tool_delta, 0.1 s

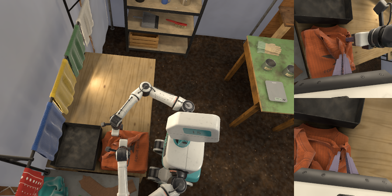R -147 1433 434, -6 100 0, 7 0 100, 22. L -84 1319 316, -4 90 44, 6 -43 90, 4. Base. Camera 2304, 5 89 45, 100 -6 0

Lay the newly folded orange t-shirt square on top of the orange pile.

R499500500500500500499 L500500500500500500497 B500500500
